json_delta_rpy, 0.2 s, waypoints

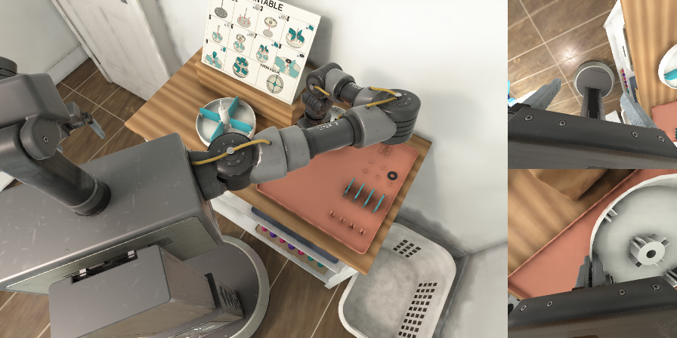R 264 -576 65, 0 1 -100, 19 -98 -1, 3. L 371 110 312, 0 0 -100, 0 -100 0, 110. Base. Camera -242 -226 1003, 44 -11 -89, -35 -93 -6

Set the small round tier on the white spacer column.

{"right": {"position": {"x": -3.2, "y": 19.9, "z": 1.9}, "rotation": {"roll": 0.0, "pitch": 0.0, "yaw": -8.3}, "grip": 0.00}, "left": {"position": {"x": 0.1, "y": 0.0, "z": -0.1}}, "base": {"forward": 0.2, "left": -0.2, "turn_left": 0.0}}
